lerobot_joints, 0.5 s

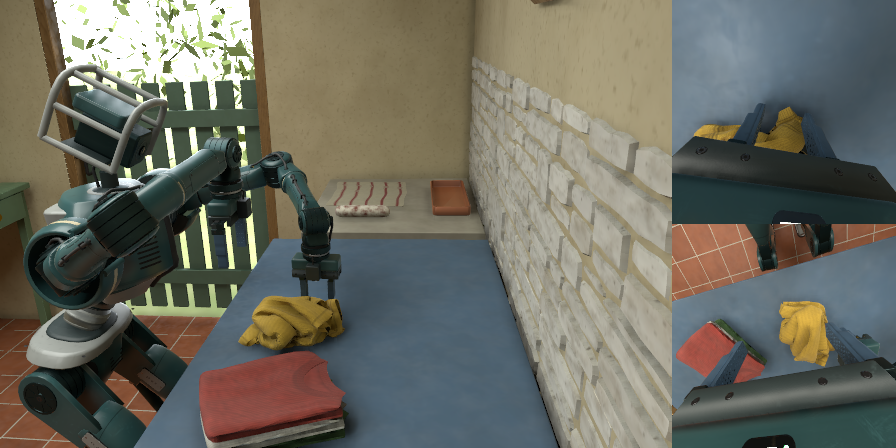R joints 123 34 -89 112 -57 97 -99, 339 -96 1020, 0 0 -100, 0 100 0, 110. L joints 103 20 -108 88 103 -78 -28, 483 62 826, -1 0 -100, 100 -5 -1, 52. Torso joints 258. Base. Camera 736 -1164 1449, -15 93 -32, 99 15 -4
{"right_j1.pos": 122.9, "right_j2.pos": 34.1, "right_j3.pos": -88.7, "right_j4.pos": 112.3, "right_j5.pos": -57.0, "right_j6.pos": 97.3, "right_j7.pos": -99.3, "right_grip.pos": 100, "left_j1.pos": 103.2, "left_j2.pos": 20.2, "left_j3.pos": -107.8, "left_j4.pos": 88.2, "left_j5.pos": 103.4, "left_j6.pos": -78.0, "left_j7.pos": -28.2, "left_grip.pos": 47, "t1.pos": 257.8, "forward.pos": 0.0, "left.pos": 0.0, "turn_left.pos": 0.0}

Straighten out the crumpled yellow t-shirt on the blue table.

{"right_j1.pos": 122.9, "right_j2.pos": 34.1, "right_j3.pos": -88.8, "right_j4.pos": 112.1, "right_j5.pos": -57.1, "right_j6.pos": 97.4, "right_j7.pos": -99.4, "right_grip.pos": 100, "left_j1.pos": 101.1, "left_j2.pos": 19.6, "left_j3.pos": -108.5, "left_j4.pos": 87.9, "left_j5.pos": 101.8, "left_j6.pos": -76.4, "left_j7.pos": -27.7, "left_grip.pos": 45, "t1.pos": 257.5, "forward.pos": 0.0, "left.pos": 0.0, "turn_left.pos": 0.0}
